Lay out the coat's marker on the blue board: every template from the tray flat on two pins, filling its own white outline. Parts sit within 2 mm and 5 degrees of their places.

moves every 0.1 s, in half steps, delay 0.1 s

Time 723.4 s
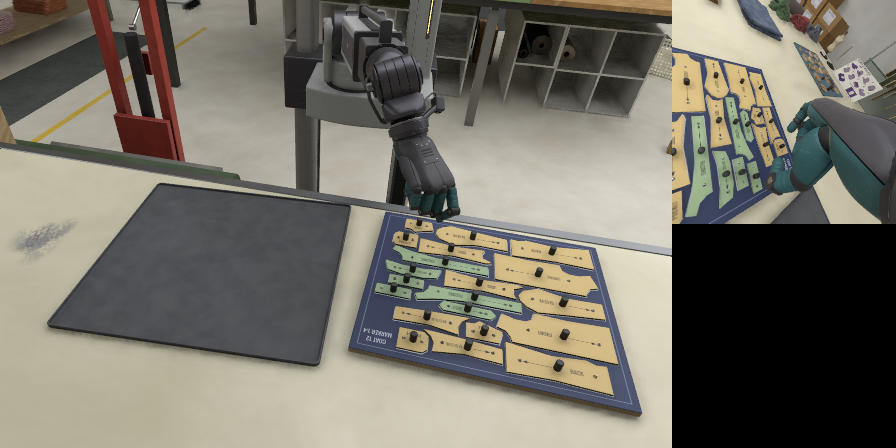C539 R546618413500600500550500413023t516518606i517578605m506536586r491531578l482532570e526572459

done
